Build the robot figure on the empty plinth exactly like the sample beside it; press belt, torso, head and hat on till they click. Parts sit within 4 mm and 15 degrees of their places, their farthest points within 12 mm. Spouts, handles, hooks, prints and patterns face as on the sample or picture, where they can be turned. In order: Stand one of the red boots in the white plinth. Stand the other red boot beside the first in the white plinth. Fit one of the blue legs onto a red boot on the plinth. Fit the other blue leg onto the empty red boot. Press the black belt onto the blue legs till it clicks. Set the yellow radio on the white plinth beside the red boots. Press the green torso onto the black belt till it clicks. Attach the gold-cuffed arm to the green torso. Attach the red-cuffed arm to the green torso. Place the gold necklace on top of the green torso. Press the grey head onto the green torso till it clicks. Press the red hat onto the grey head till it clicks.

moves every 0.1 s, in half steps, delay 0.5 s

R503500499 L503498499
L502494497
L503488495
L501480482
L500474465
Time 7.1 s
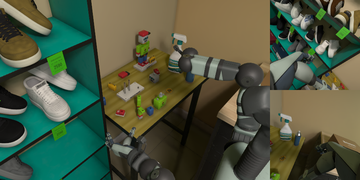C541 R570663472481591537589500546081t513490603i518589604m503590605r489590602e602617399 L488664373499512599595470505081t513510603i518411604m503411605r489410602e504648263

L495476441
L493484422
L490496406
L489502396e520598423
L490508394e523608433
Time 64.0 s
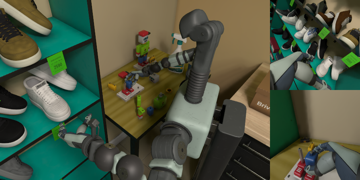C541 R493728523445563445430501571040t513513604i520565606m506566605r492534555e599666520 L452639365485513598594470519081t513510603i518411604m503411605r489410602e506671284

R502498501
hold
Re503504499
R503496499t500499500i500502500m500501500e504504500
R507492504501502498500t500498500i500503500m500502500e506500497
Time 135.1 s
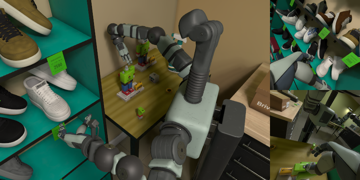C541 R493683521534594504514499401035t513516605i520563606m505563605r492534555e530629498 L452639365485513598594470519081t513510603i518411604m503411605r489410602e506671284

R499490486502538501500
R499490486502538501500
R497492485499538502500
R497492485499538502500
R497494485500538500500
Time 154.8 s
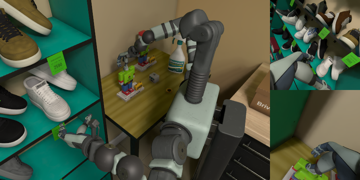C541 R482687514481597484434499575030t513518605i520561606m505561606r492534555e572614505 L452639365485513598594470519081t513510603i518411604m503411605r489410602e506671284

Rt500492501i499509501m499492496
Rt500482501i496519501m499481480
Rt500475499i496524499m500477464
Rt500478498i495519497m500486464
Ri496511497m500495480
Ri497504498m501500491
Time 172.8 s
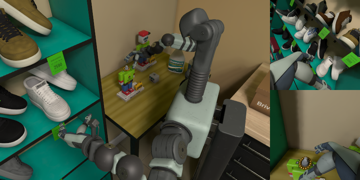C541 R494688522442576470453499588081t513490603i519589604m505583606r492534556e600660520 L452639365485513598594470519081t513510603i518411604m503411605r489410602e506671284

R541470517t500507500i500491499m500495500e534496485
R565480527t500505500i500498499m500497500e563494472
R583498537500502500500t500505500i500498500
R584516535498512503500t500510501i500496501m500495500r500500499
R575528530497522505500t500502500i500498500m500499500r500499500
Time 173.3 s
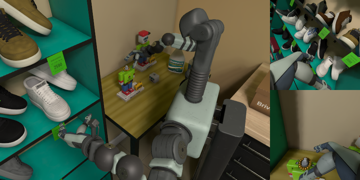C541 R495686522442576470453499588073t513495604i520582606m505579605r492534556e601659519 L452639365485513598594470519081t513510603i518411604m503411605r489410602e506671284

R560532524498530508500
R547530518498534508500
R540530514498536508500
R540532514497538510500r500501500
R540534514498538511500
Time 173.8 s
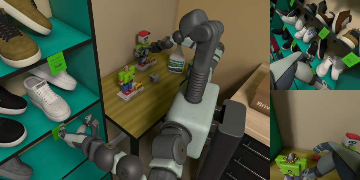C541 R513685531439575473458499591057t513505605i520575606m505574605r492534555e620657508 L452639365485513598594470519081t513510603i518411604m503411605r489410602e506671284

R538534515499538509500
R536536514499538509500
R534538513501538510500
R532538512502538508500
R530540513502536508500
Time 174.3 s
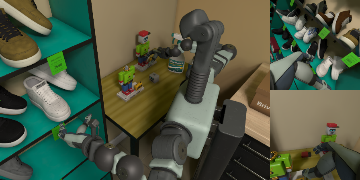C541 R525694536428569492489499599059t513503604i520575605m505575605r492534556e629656500 L452639365485513598594470519081t513510603i518411604m503411605r489410602e506671284

R528540512504536509500
R527540514504536509500
R520534509503530506500e484508519
R512528507503524506500e485510517
R509522505502518504500e481510521
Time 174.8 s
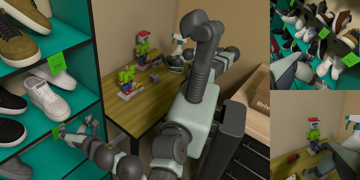C541 R534703541424563519523499597059t513503604i520575605m505575605r492534556e630658499 L452639365485513598594470519081t513510603i518411604m503411605r489410602e506671284

R509516505502514504500e473504526
R508506502501508503500e480496518
hold
hold
hold
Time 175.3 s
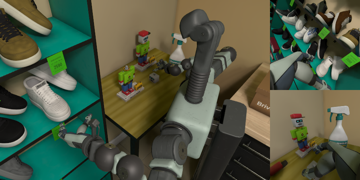C541 R539712544428557541549499587059t513503604i520575605m505575605r492534556e627661503 L452639365485513598594470519081t513510603i518411604m503411605r489410602e506671284

hold
hold
R499498502
hold
R500498500
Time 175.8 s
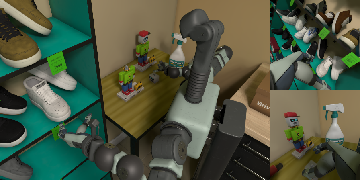C541 R540714545430556544553499585059t513503604i520575605m505575605r492534556e624660505 L452639365485513598594470519081t513510603i518411604m503411605r489410602e506671284

hold
hold
R501500498
R503504499500502500500
R503510502498504499500
R505518503498510496500e476504521
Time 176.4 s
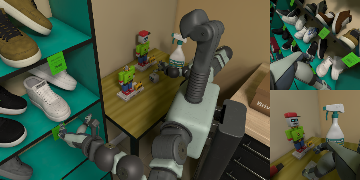C541 R540714545430556544553499585059t513503604i520575605m505575605r492534556e624661505 L452639365485513598594470519081t513510603i518411604m503411605r489410602e506671284

R507526504497518494500e469514526
R508534507495524492500e463532527
R507536509492526493500e452540534
R505534508492524493500e442528535
R503528506495522492500
R500520504498516496500
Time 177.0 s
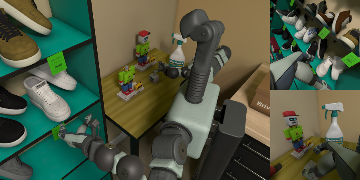C541 R541717546433558547557500582059t513503604i520575605m505575605r492534556e620662509 L452639365484513598594470519081t513510603i518411604m503411605r489410602e506671284

R499514502498508499500
hold
hold
R503498499
hold
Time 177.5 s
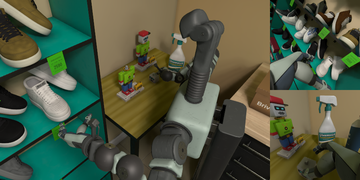C541 R542726548448564556573500568059t513503604i520575605m505575605r492534556e607668517 L452639365485513598594470519081t513510603i518411604m503411605r489410602e506671284

hold
hold
hold
R503500499
hold
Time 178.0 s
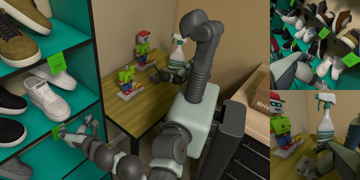C541 R542727548449565557575500566059t513503604i520575605m505575605r492534556e605668518 L452639365484513598594470519081t513510603i518411604m503411605r489410602e506671284

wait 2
R500506500
R498512503
R495524509
R493532512
R491530511
R491526507e461524507
R492524505e488534497
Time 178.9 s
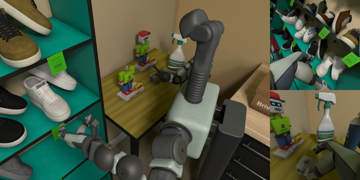C541 R542728549449565557575500566059t513503604i520575605m505575605r492534556e603668518 L452639365485513598594470519081t513510603i518411604m503411605r489410602e506671284

R497522505e504536493
R500518504e507534492
R501510503e506522494
Re504508498
hold
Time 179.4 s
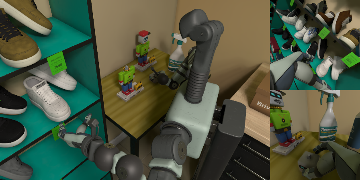C541 R539736551449565557575500567059t513503604i520575605m505575605r492534556e591674521 L452639365485513598594470519081t513510603i518411604m503411605r489410602e506671284

hold
hold
Rt500504500i500496500m500496500
Rt500505500i500494500m500495500
Rt500505500i500494500m500495500
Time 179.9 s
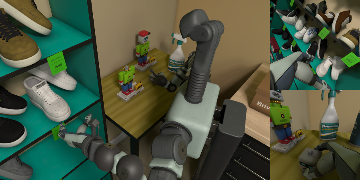C541 R539739552449565557575500567059t513503604i520575605m505575605r492534556e592678520 L452639365485513598594470519081t513510603i518411604m503411605r489410602e506671284

Rt500505500i500495500m500495500
Rt500505500i500495500m500495500
Rt500505500i500495500m500495500
Rt500499500i500500501m500498500
Rt501516498i499493499m500494498r500500499
Rt502532492i499486497m500487496r500500497
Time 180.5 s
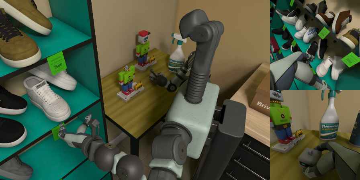C541 R539739552449565557575500567050t513508604i520569605m505570605r492534556e592678520 L452639365485513598594470519081t513510603i518411604m503411605r489410602e506671284

Rt504543485i498479495m499481493
hold
Rt504542484i498477494m499478493r500500498
Rr500500498
Rr500500498
hold
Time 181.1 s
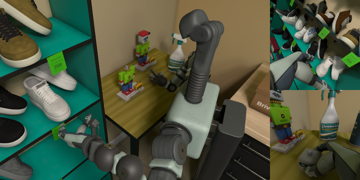C541 R539739552449565557575500567042t513511604i520566605m505566605r492534554e592678520 L452639365485513598594470519081t513510603i518411604m503411605r489410602e506671284

R503496499r500500498
R503488499
R502478492500496500500
R504468477500490500500r500501498
R506464466500482500500
R503464463500472500500
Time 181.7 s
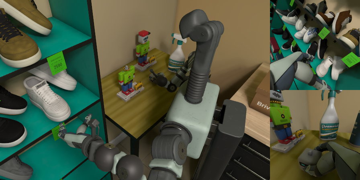C541 R539739552449565557575500567042t513512604i519566605m505566605r492534550e592678520 L452639365485513598594470519081t513510603i518411604m503411605r489410602e506671284

R499466469500468500500
R498472483503476499500r499501499e544474480
R498482487500484500500e551490477
R498490487499488502500e548502473
R497492485499486502500e545508471
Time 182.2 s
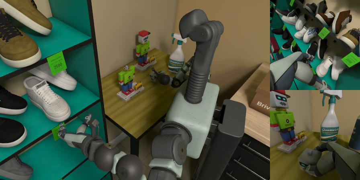C541 R539731547443565550566499575042t513512604i519566605m505566605r492535548e603668518 L452639365485513598594470519081t513510603i518411604m503411605r489410602e506671284

R499490486500486500500e543510470
R494480483500482500500e554512460
R490472478500472500500e570512441
R487466471499464502500e569508434
R488466470498462499500e552500447
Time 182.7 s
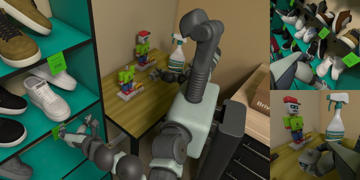C541 R538727543435565541553499585042t513512604i519566605m505566605r491536547e615666512 L452639365485513598594470519081t513510603i518411604m503411605r489410602e506671284

R486466473498462499500
R482466475498462499500
R479468476498462499500
R478466478500462500500
R478464478500462500500
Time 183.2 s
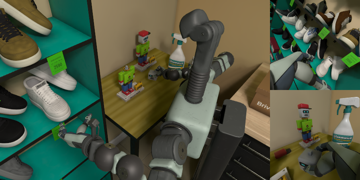C541 R534719535426564520526500596042t513512604i519566605m505566605r491536547e630668499 L452639365485513598594470519081t513510603i518411604m503411605r489410602e506671284

R478464478500462500500
R475464479500462500500
R474464480500462500500
R472466481500462500500
R471464483500462500500
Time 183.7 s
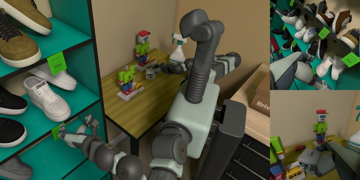C541 R528709529424565493492500600042t513512604i519566605m505566605r491536547e634664495 L452639365485513598594470519081t513510603i518411604m503411605r489410602e506671284

R469464482500462500500
R469464482500464500500
R468464483500464500500
R466462482500462500500
R456454481502468501500
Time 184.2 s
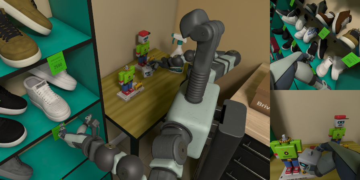C541 R521700523431565468458501591042t513512604i519566605m505566605r491536547e632662497 L452639365485513598594470519081t513510603i518411604m503411605r489410602e506671284

R442444477500476500500
R432440478500486500500
R423442485
R428456500
R441478517
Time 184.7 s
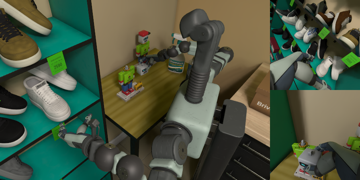C541 R512691518443565449433500575042t513512604i519566605m505566605r491536547e623661506 L452639365485513598594470519081t513510603i518411604m503411605r489410602e506671284

R461494523
R479502520
R492502514
hold
R503500499
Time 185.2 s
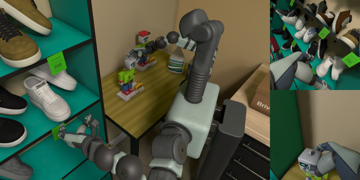C541 R492680517447565445429501570042t513512604i519566605m505566605r491536547e604660518 L452639365485513598594470519081t513510603i518411604m503411605r489410602e506671284

hold
hold
R503500499
R502504501502498501500
R502508501
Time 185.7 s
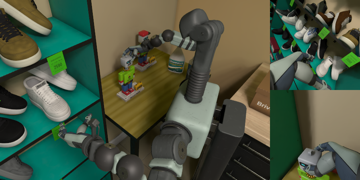C541 R490680520447565446429500570042t513512604i519566605m505566605r491536547e601660519 L452639365484513598594470519081t513510603i518411604m503411605r489410602e506671284

R503508499t503541484m500479493
R503510499
R501510498
R501510498
R501510498
R503510499
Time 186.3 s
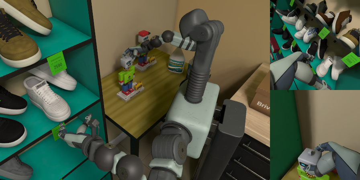C541 R490682520447565446428500570042t513512604i519566605m505566605r491536547e601660519 L452639365485513598594470519081t513510603i518411604m503411605r489410602e506671284

R503510499
R503510499
R503508499
R503508499
R501506498500500500500
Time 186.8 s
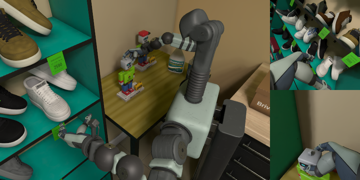C541 R490685520447565446428500570042t512512604i520566605m505566605r491536547e602661519 L452639365485513598594470519081t513510603i518411604m503411605r489410602e506671284

hold
hold
R503502499
R501500498
hold
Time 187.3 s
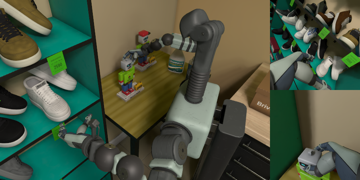C541 R490686520446565446428499570042t513512604i520566605m505566605r491536547e602661519 L452639365485513598594470519081t513510603i518411604m503411605r489410602e506671284

hold
Rt502533491i499483497m500484496
Rt500512498i500494499m500494499
Rt500499500i500501500m499500500
Rm500501500
hold
Rt499500500i500501500m500501500
Rt500498500i500503500m500503500
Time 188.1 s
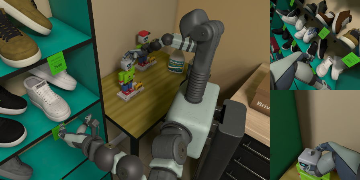C541 R490686520447565446428500570042t513512604i520566605m506567605r491536547e602661519 L452639365485513598594470519081t513510603i518411604m503411605r489410602e506671284

Rt500494500i500507500m500507500r500499502
Rt500494500i500508500m500508500r500499504
Rt500497500i500504500m500505500r500499504
Rm500501500r501499505
Rt500501500i500498500m500498500r501499504
Rt500501500i500497500m500497500r500499504
Rt500501500i500498500
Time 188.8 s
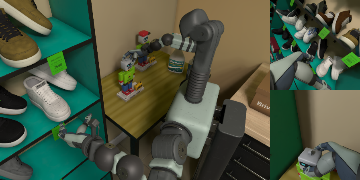C541 R490686520447565446428499570054t513506604i520573605m506572605r491536548e602661519 L452639365485513598594470519081t513510603i518411604m503411605r489410602e506671284

Rt500501500
R503498499t500499500i500502500m500502500r500500501
R505494503t500498500
R509486508i500502500
R519474516
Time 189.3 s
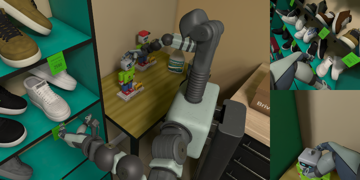C541 R490686520447565446428499570056t513505604i520573605m505573605r491534555e602661519 L452639365485513598594470519081t513510603i518411604m503411605r489410602e506671284

R525464524
R523464544503500499500
R516474560505498496500
R502510571507498492500
R491546574508500491500
R485568572511500490500
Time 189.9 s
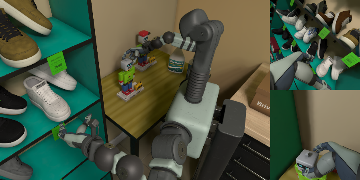C541 R493681523447565446428499570059t513503604i520575605m506575605r491534556e604661518 L452639365485513598594470519081t513510603i518411604m503411605r489410602e506671284

R484574567511500490500
R485578561511500490500
R485582556511500490500e452518511
R483582553511500490500e447522511
R481584552511502490500
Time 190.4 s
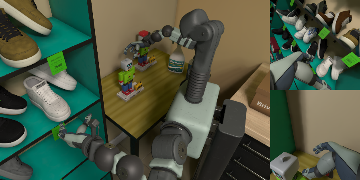C541 R493689543452572450427500569059t513503604i520575605m506575605r491534556e596660521 L452639365485513598594470519081t513510603i518411604m503411605r489410602e506671284

R480584549512502491500
R483586545512500491500
R482584538510500492500
R483578532510500492500
R487566522
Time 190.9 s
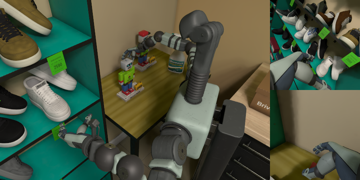C541 R488710557459580456427500569059t513503604i520575605m506575605r491534556e583665523 L452639365484513598594470519081t513510603i518411604m503411605r489410602e505671284

R489552514505500496500
R494534506
R497520501
R501510498
hold
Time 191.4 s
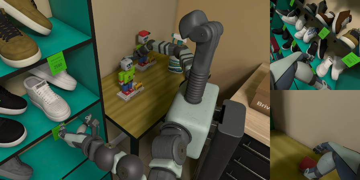C541 R484731568465586463427500568059t513503604i520575605m506575605r491534556e568671523 L452639365484513598594470519081t513510603i518411604m503411605r489410602e506671284

hold
hold
hold
R501496498
hold
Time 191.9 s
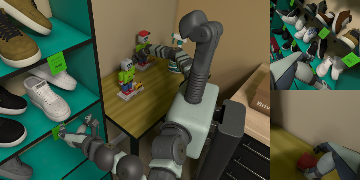C541 R483737569466587464427500568059t513503604i520575605m506575605r491534556e564673522 L452639365484513598594470519081t513510603i518411604m503411605r489410602e506671284

R501496498
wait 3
R502504497
R500510496
R497520494500502500500
R495526492
R497524494
R499516495
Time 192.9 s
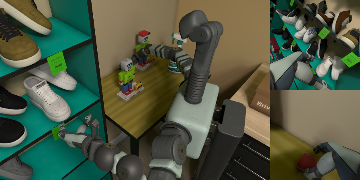C541 R483737569466587464427500568059t513503604i520575605m506575605r491534556e564673522 L452639365485513598594470519081t513510603i518411604m503411605r489410602e506671284

hold
hold
R503498499
hold
Rt500502500i500498500m500498500
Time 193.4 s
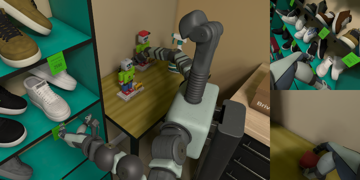C541 R481743567466587464428500569059t513503604i520575605m506575605r491534556e563676522 L452639365485513598594470519081t513510603i518411604m503411605r489410602e506671284

Rt500505500i500495500m500495500
Ri500494500
Rt500505500i500495500m500495500
Rt500505500i500495500m500495500
Ri500495500m500495500
Rt500501500i500499500m500499500
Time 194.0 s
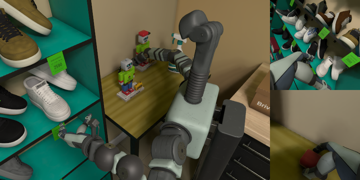C541 R481743567466587464428500569056t513505604i520573605m506573605r491534556e563676522 L452639365485513598594470519081t513510603i518411604m503411605r489410602e506671284

Rt501517498i499493499m500493498r500500499
Rt502533493i499486498m499486496r500500497
Rt504543486i498479496m499480494
Rm499480494
Rt504542484i498477495m499478493r500500498
Rr500500498
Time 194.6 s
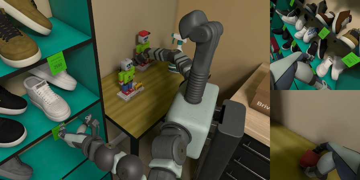C541 R481743567466587464428500569046t513509604i520568605m506568605r491534555e563676522 L452639365485513598594470519081t513510603i518411604m503411605r489410602e506671284

Rm500478493r500500498
hold
Rr500500498
hold
R501494498
R501486498r500501498
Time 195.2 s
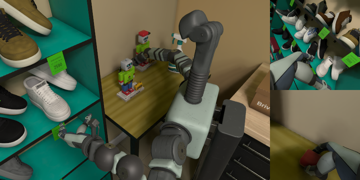C541 R481743567466587464428500569044t513512605i520568605m504568605r491534551e563676522 L452639365485513598594470519081t513510603i518411604m503411605r489410602e506671284

R502470497e504494500
R502450497
R503430495
R503412490r500501499
R505398484
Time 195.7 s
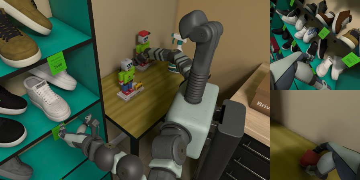C541 R481743567466587464428500569044t513512605i520568605m506568605r491534549e563676522 L452639365485513598594470519081t513510603i518411604m503411605r489410602e506671284

R504392477
R507392469
R508394463
R510396455
R510398448
